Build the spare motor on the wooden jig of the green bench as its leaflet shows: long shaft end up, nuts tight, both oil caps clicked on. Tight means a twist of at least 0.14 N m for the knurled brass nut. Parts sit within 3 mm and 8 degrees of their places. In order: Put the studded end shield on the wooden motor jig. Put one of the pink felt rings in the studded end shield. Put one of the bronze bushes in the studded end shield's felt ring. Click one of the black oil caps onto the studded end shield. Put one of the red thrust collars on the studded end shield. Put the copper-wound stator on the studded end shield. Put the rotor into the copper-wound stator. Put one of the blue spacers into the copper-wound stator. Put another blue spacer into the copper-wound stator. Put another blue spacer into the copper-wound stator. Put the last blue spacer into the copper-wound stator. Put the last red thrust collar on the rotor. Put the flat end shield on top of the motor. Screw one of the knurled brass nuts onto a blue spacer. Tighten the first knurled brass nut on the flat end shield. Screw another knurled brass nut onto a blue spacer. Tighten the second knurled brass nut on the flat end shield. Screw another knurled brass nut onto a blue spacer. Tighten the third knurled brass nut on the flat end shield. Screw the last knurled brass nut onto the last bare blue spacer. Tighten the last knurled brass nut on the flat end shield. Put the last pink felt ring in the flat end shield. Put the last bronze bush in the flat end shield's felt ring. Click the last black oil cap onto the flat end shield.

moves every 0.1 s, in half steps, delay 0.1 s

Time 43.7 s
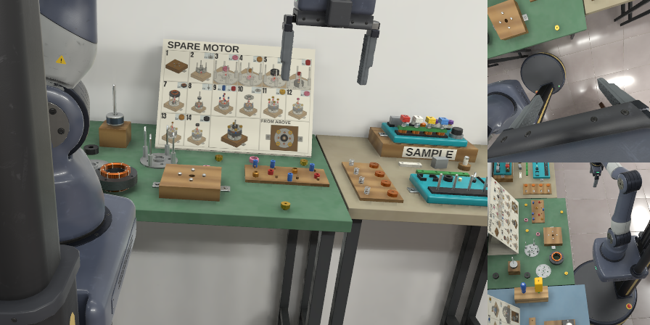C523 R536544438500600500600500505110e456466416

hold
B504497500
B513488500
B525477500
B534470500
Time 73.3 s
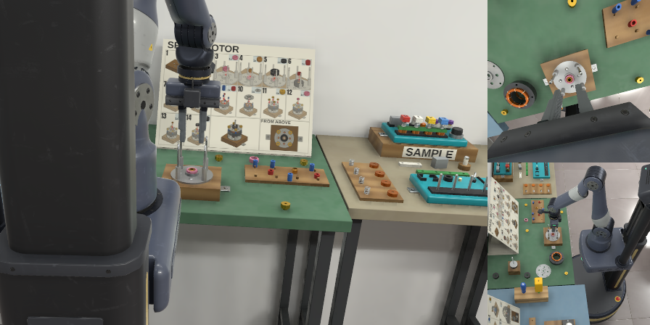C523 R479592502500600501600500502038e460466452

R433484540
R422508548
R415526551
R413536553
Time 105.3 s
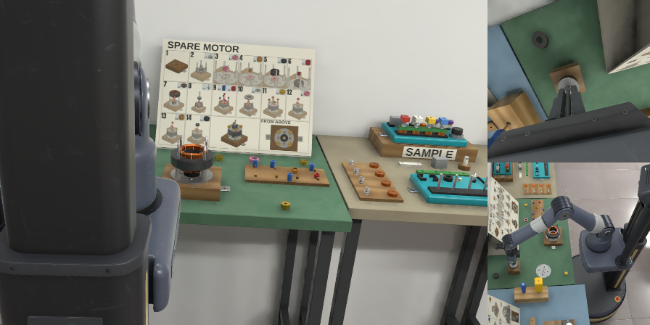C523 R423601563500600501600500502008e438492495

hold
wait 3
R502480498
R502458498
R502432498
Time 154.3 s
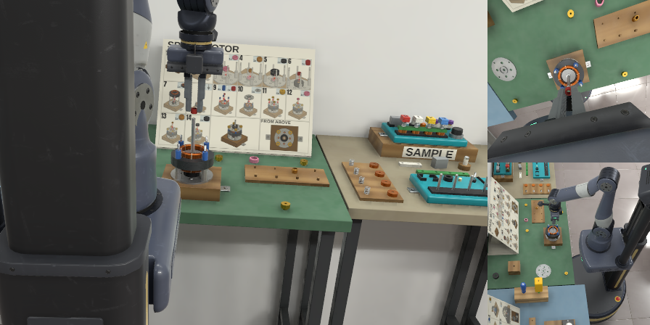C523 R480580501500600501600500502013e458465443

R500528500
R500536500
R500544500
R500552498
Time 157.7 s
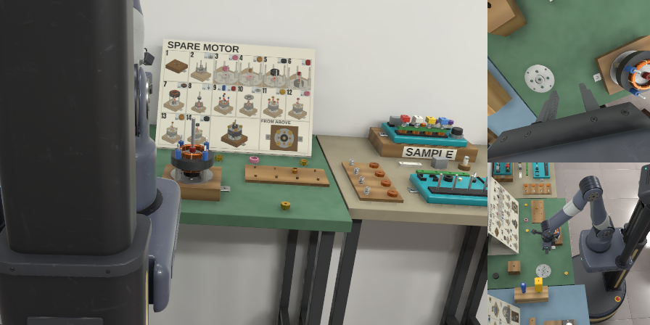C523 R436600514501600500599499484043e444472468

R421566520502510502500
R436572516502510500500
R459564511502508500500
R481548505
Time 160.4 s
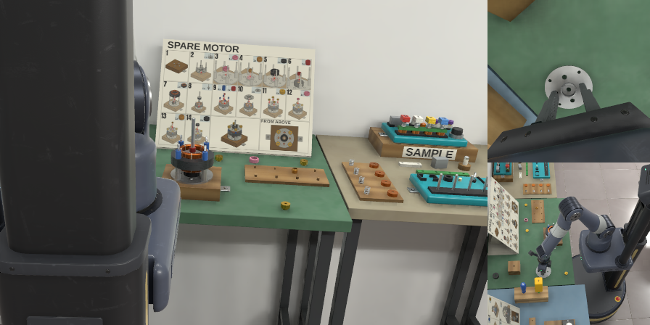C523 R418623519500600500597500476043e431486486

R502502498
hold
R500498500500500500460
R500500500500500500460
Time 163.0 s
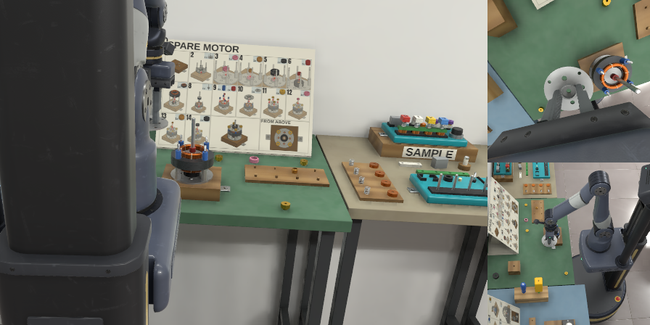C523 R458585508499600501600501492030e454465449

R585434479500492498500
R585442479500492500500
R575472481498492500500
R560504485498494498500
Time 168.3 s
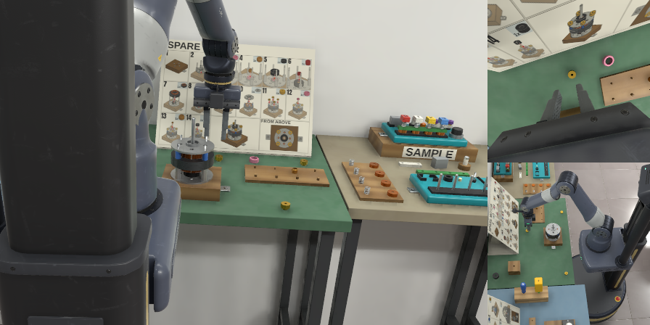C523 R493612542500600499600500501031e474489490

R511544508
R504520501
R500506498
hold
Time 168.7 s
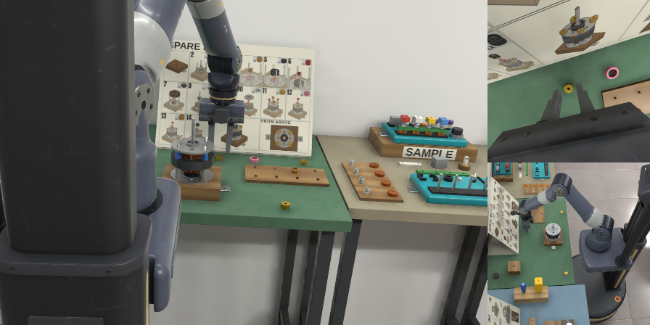C523 R494618544500600500600500501031e475493494

hold
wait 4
R501498496
hold
hold
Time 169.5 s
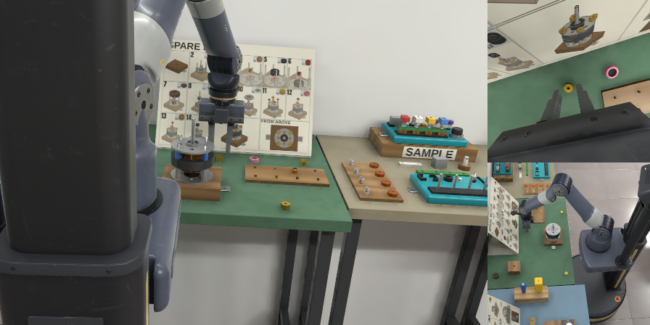C523 R494618543500600500600500501031e475492494

hold
R498510498
R499520496
R501522496
R502516498
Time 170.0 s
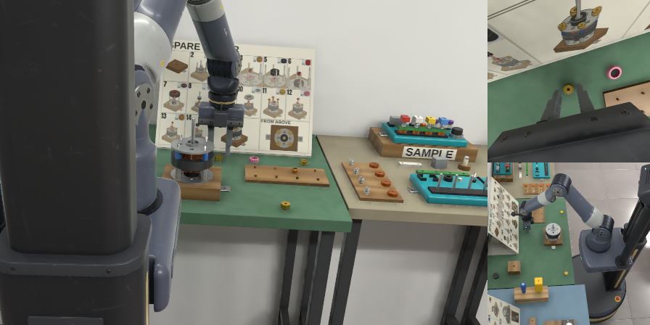C523 R494621543500600500600500501031e476494495

R500510500
hold
hold
R500498498502500500469
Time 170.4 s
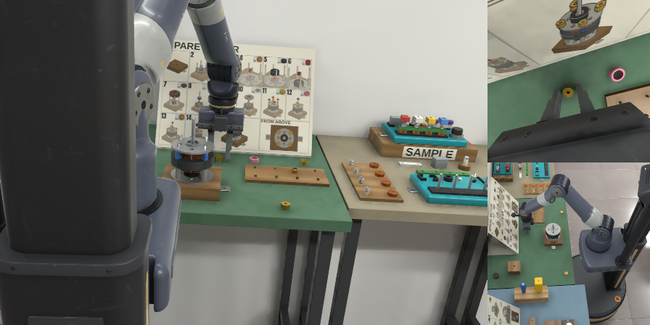C523 R494623543500600500600500501031e476495496

hold
hold
hold
hold
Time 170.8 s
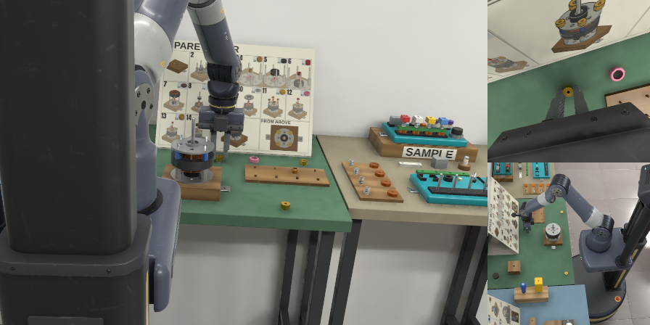C523 R494623543500600501600500501019e476495496

hold
R500480498500488500500
R496458497500472500500
R485438491500448500500
R470428484500424500500
R455430471498412500500
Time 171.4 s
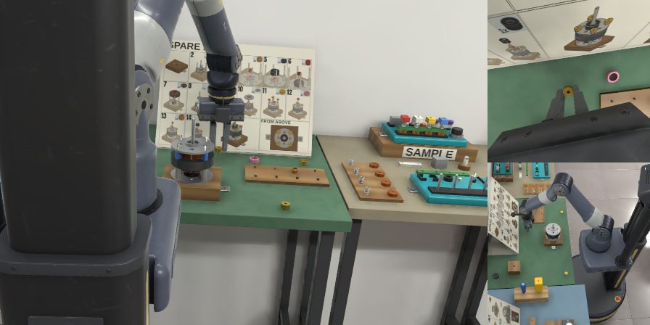C523 R492613542500600501595500530019e473487489

R444438463498410500500
R440448452500408500500
R441456444500408500500
R449462435500408500500
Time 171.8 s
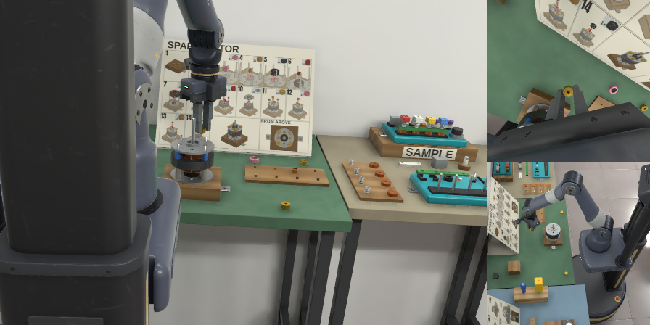C523 R479600533501600501553499585019e464477477

R457466427500408502500
R466468418500406502500
R479468415498406500500
R496470414498408500500
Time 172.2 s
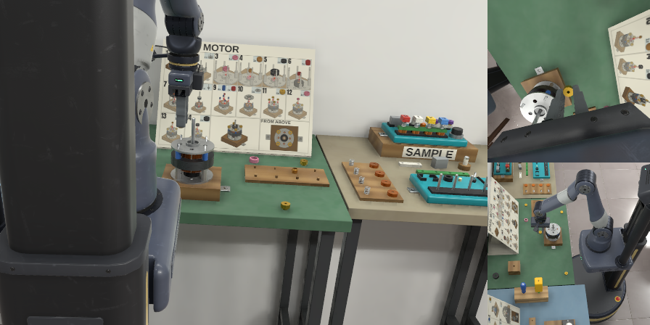C523 R471593517500600501486499599019e459469460

R506474414500410500500
R516486415500412500500
R521498422498416500500
R515516450498438500500
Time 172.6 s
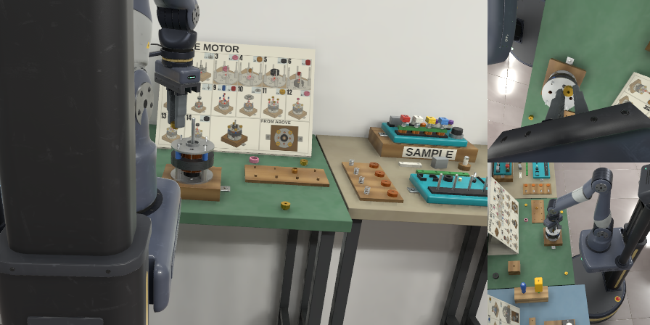C523 R471588501500600501433499574019e457465447

R508526477500460500500
R503520493500480500500
hold
hold
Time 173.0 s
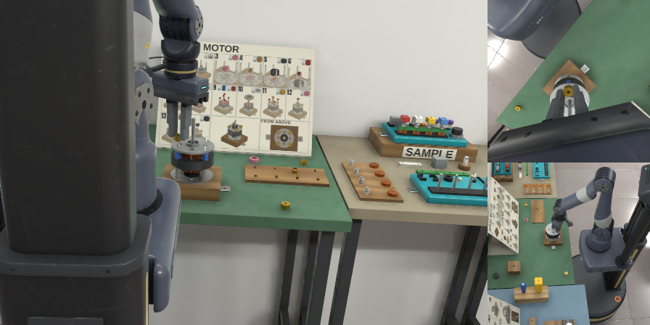C523 R473592494500600501412500548019e458465446

hold
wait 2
R502502502
hold
hold
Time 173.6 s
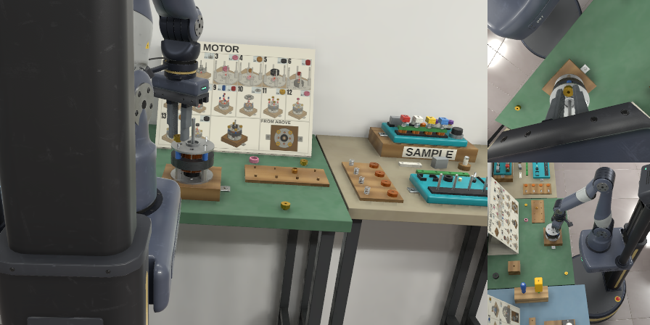C523 R474592494500600501412500548019e458465447

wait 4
R500506502
R502514502
R502516502
R500514500
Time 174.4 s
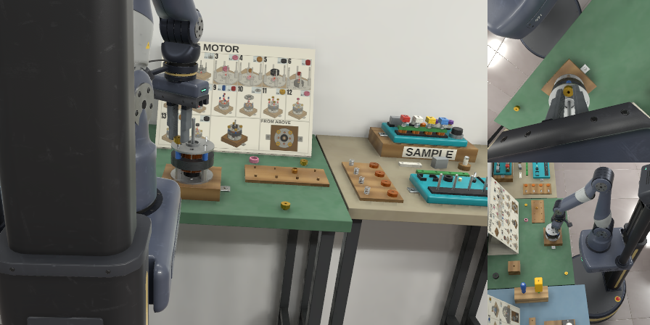C523 R474594495500600500412500548019e459466449

R500508500
hold
hold
R502502498500544500500
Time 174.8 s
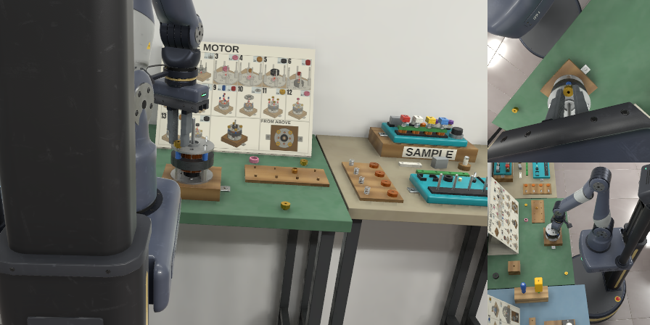C523 R474596495500600500412500548019e459466451

R502502498500588500500
R502502498500602500500
R500502498500604500500
R500502498500606500500
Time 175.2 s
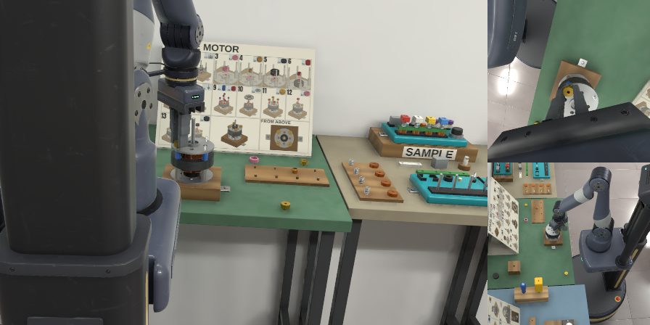C523 R474596495500600501455500589019e459466450

R500502498500606500500
R500502498500606500500
R500502498500606500500
R498502498500606500500
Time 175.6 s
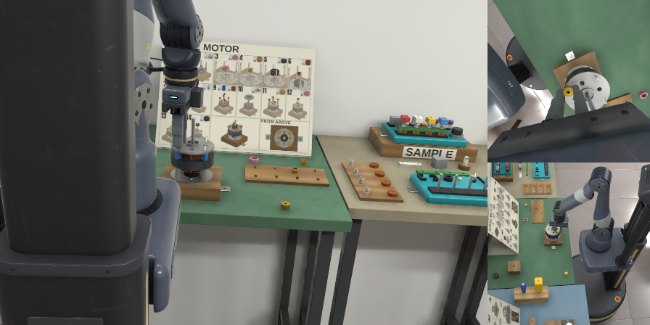C523 R474596494500600501532499595019e459466450

R498502498500604500500
R498502498500604500500
R498502498500606500500
R498502500500606500500
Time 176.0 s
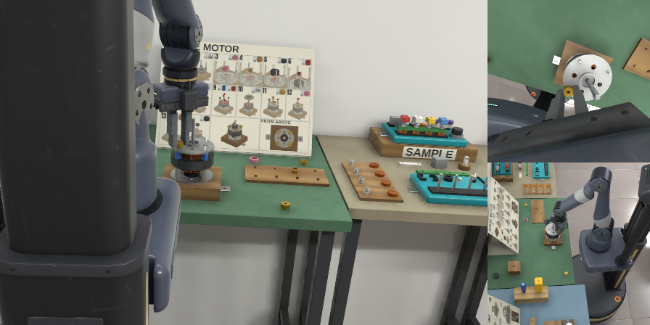C523 R474596494501600501589499545019e459466450

R498502500500606500500
R498502500500604500500
R498502500500606500500
R498502502502606500500
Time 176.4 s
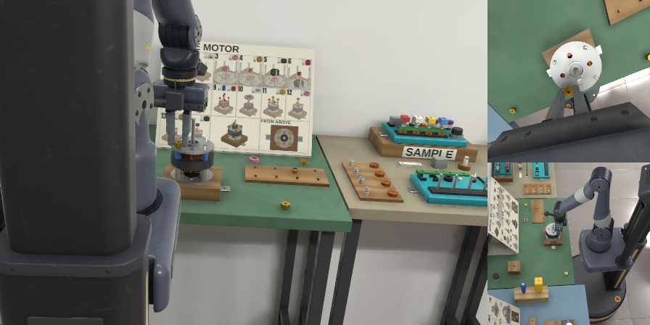C523 R473596494501600500595500468019e459466450

R500502502502606500500
R500502502500606500500
R500502502500606502500
R500502502502604500500
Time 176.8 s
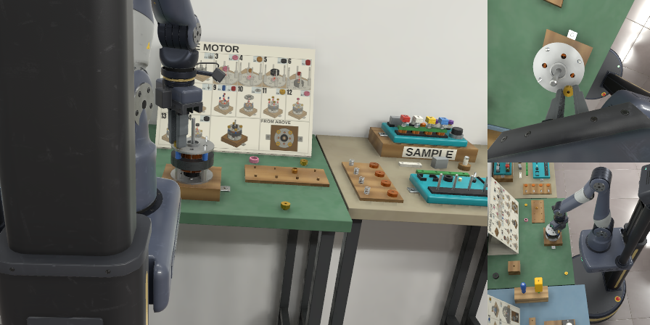C523 R473596494501600500544500410019e459466450

R500502502500604500500
R500502502500606500500
R502502502502606500500
R502502502502606500500
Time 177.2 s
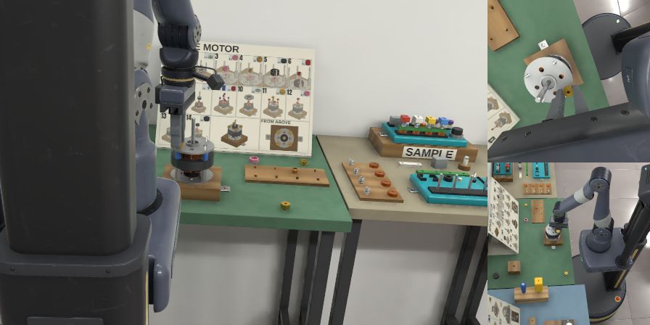C523 R473596494501600500468501405019e459466451

R502502500500606500500
R502502500500604500500
R502502500500604500500
R502502500500606500500
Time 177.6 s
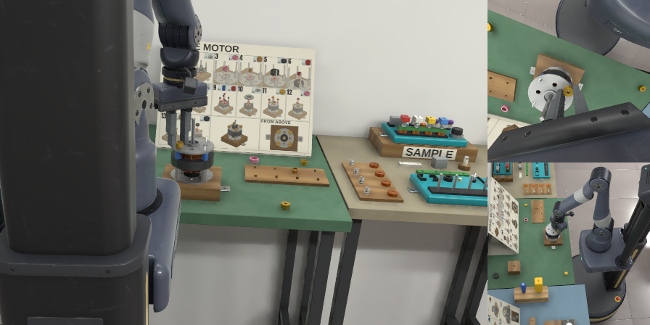C523 R473596495500600500415501447019e459466451

R502502500500600500500
R502502500500562500500
hold
hold
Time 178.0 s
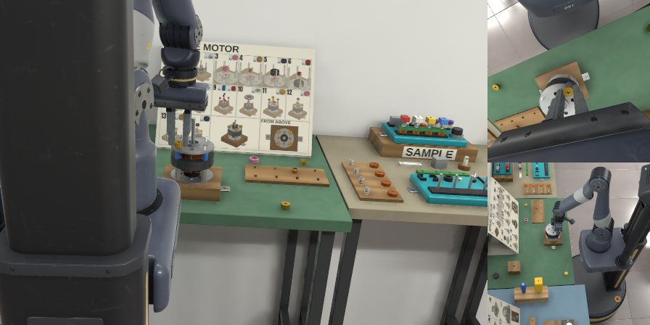C523 R473596495500600500401500511019e459466451

hold
R500502500500500500510
R500502500500500500507
hold
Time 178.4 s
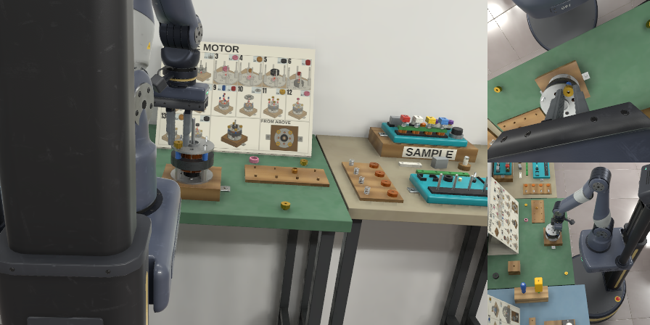C523 R473596495500600500401500511026e460466451

hold
R500498498500478500500
R500498498500436500500
R500500500500406500500
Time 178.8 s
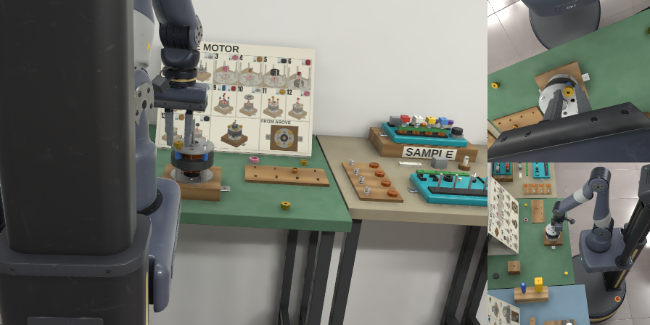C523 R473596495500600500401500489026e459466451

R500500500500396500500
R502500500500396500500
R502500498500396500500
R500500498500396500500
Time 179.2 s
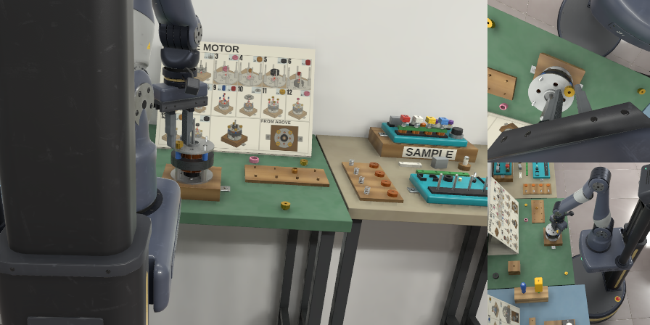C523 R473596495501600500438501422026e459466451

R500500500500398500500
R500500500500396500500
R500500500500396500500
R500500498500396500500
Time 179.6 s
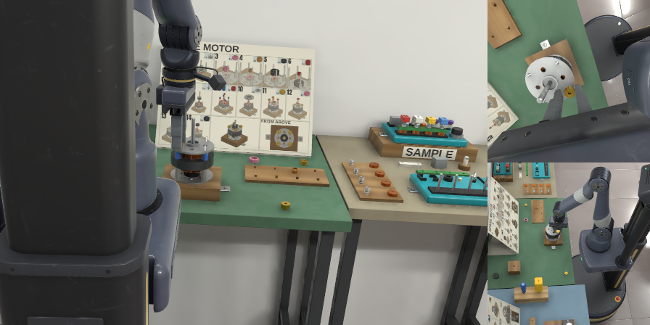C523 R473596495501600501510501401026e459466451

R500500500500394500500
R500500500500396500500
R500500500500396500500
R502500498500394500500
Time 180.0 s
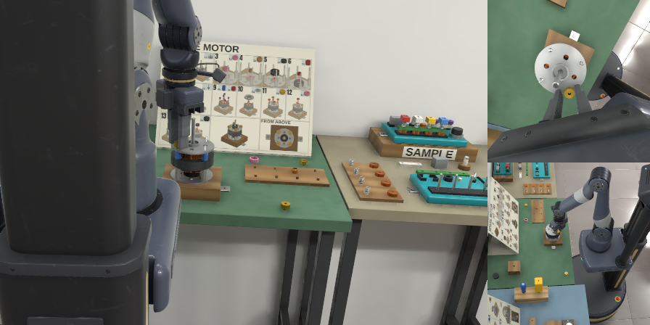C523 R473597495500600501578500437026e459466451

R502500498500396500500
R500500500500398500500
R500498500498396500500
R500498500498396500500
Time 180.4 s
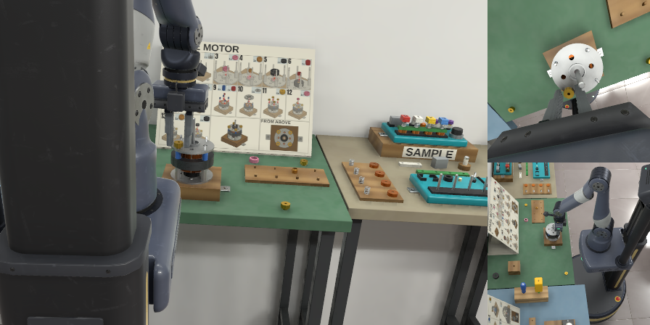C523 R473596495500600501599500510026e460466451

R500500498500394500500
R500500498500396500500
R500500498500396500500
R500500500500396500500
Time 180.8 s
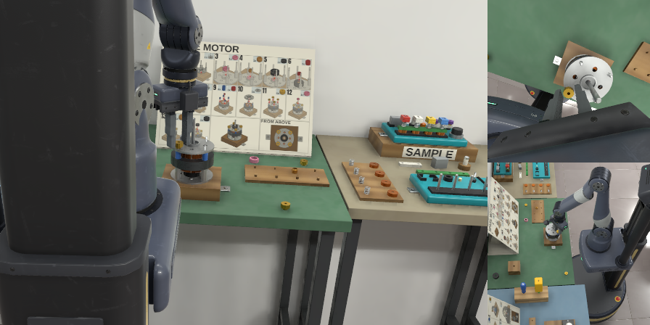C523 R473596494500600500563500578026e460466451

R500500500500396500500
R500500500500396500500
R500500498500394500500
R500500498500396500500
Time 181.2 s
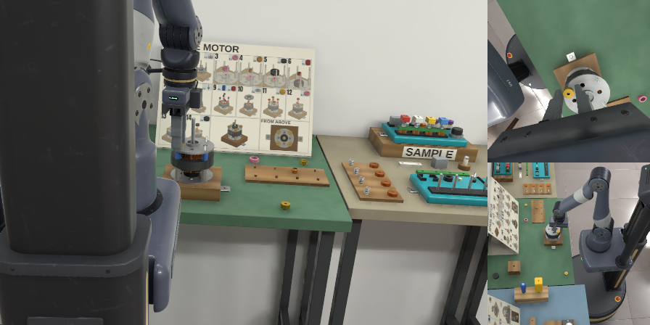C523 R473597494500600500489500599026e460466451

R500500500500396500500
R502500500500420500500
R502500500500460500500
hold
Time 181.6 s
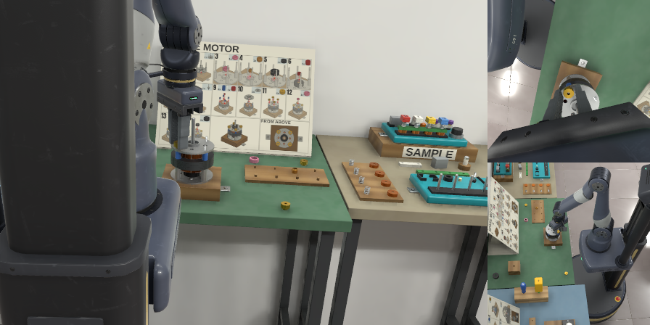C523 R473597494500600500438500578026e460466451

hold
R500500498500502500474
hold
R500498500
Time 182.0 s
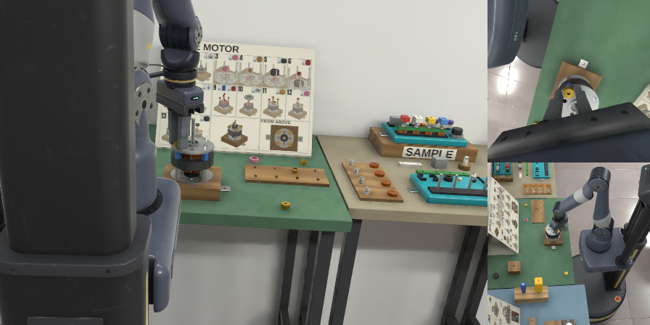C523 R473597494500600500438500578020e460466451

hold
R500498500502506500500
R500498500502542500500
R500498500500584500500
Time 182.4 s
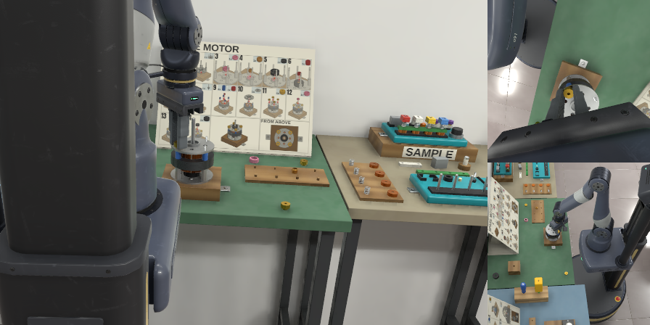C523 R473597494500600500449500586019e460466451

R500498500500602500500
R500498500500604500500
R500498500500602500500
R500498500500602500500
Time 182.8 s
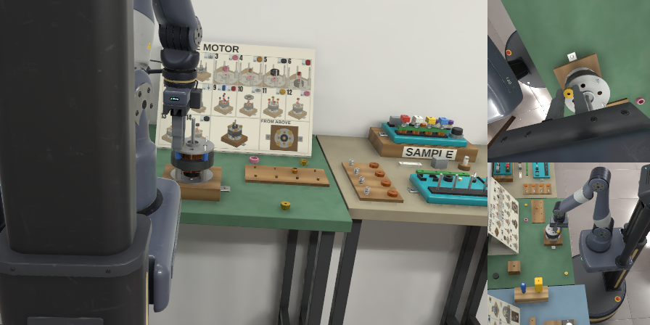C523 R473597494500600500523500597019e460466451

R500498500500606500500
R500498500500604500500
R500498500500604500500
R500498500500604500500
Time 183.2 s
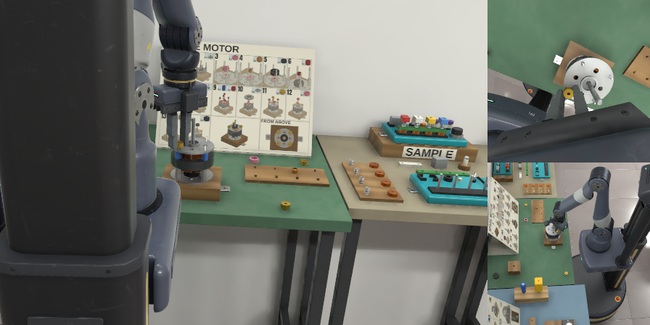C523 R473597494500600500585500552019e460466451

R500498500500604500500
R500498500500606500500
R500498500500602500500
R500498500500602500500
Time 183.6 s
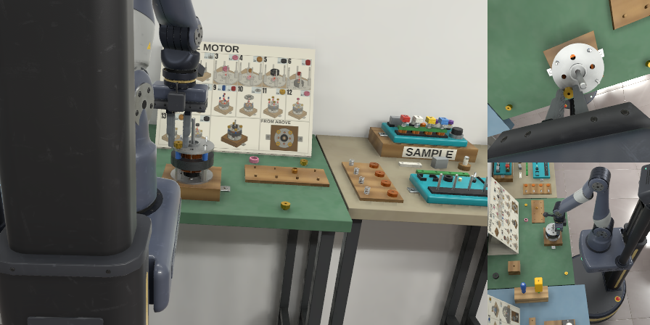C523 R473597494500600500597500477019e460466451

R500498500500604500500
R500498500500606500500
R500498500500606500500
R500498500500604500500
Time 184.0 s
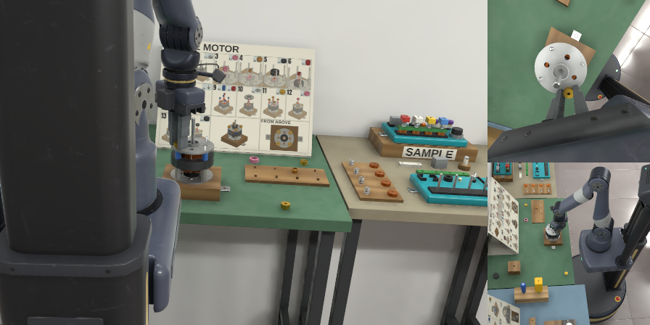C523 R473597494500600500552500415019e460466451

R500498500500604500500
R500498500500604500500
R500498500500604500500
R500498500500604500500
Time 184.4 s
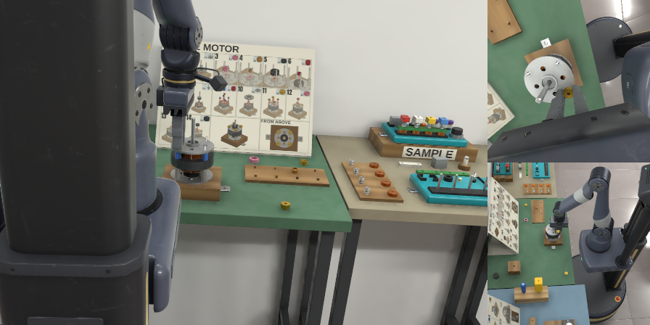C523 R473597494500600500477500403019e460466451

R500498500500604500500
R500498500500604500500
R500498500500606500500
R500498500500606500500
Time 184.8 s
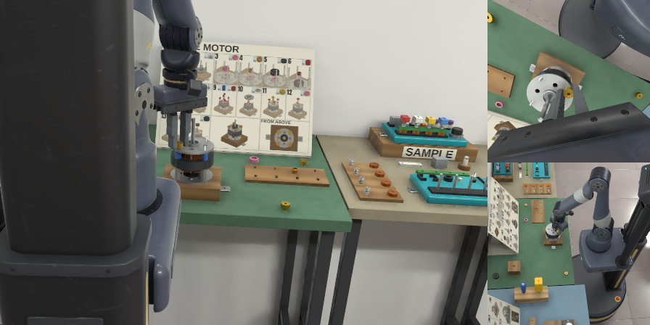C523 R473597494500600501415500448019e460466451

R500498500500604500500
R500498500500598500500
R500498500500560500500
R500498500500522500500
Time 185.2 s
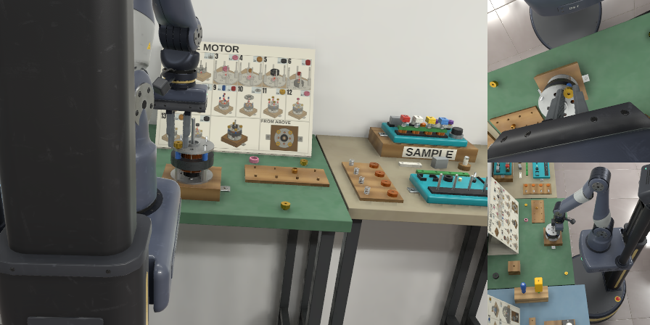C523 R473597494500600501400500510019e460466451

hold
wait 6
R500498500500500500510
R500498500500500500507
hold
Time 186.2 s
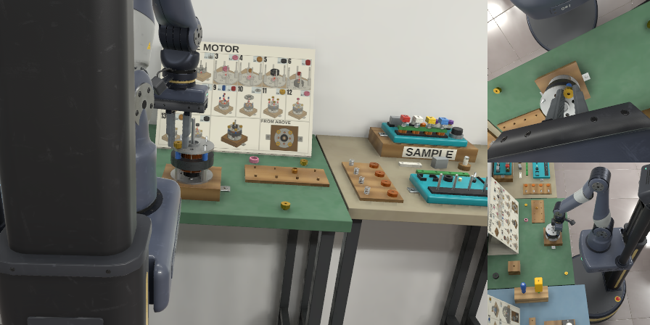C523 R473597494500600501401500511027e459466451

hold
R500498498500476500500
R500498498500436500500
R500500500500406500500
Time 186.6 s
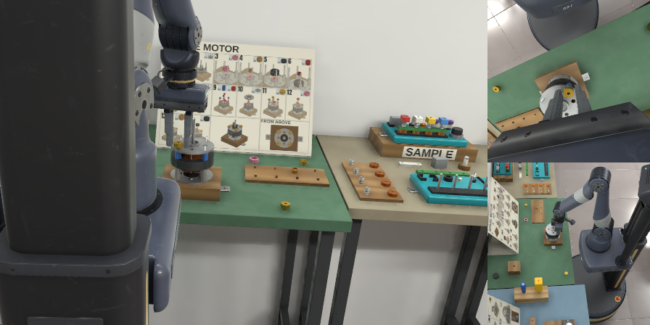C523 R473596494500600501400500497026e459466451

R502500500500398500500
R502500500500396500500
R500500500500396500500
R500500500500396500500
